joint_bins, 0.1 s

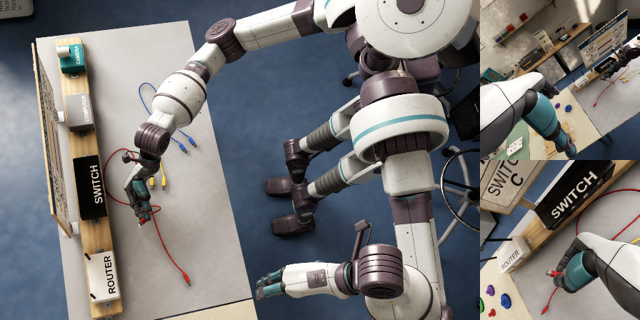R joints 62 16 -61 86 58 -62 117, 700 222 87, -15 92 -37, 50 -25 -83, 0, tips 22 43 153, 24 71 154, 9 56 79. L joints 1 69 68 129 88 -108 21, 372 535 527, 0 -1 -100, -100 0 0, 119, tips 21 14 152, 30 -130 154, 6 -130 154. Torso joints 524. Base. Camera 662 674 1711, -16 -35 -92, -98 13 12

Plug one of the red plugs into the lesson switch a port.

123 131 135 128 135 128 137 0 128 128 128 128 128 129 128 128 128 128 128 128 128 128 128 128 255 128 128 128 128 128 128 128 128 128 128 128 128 128
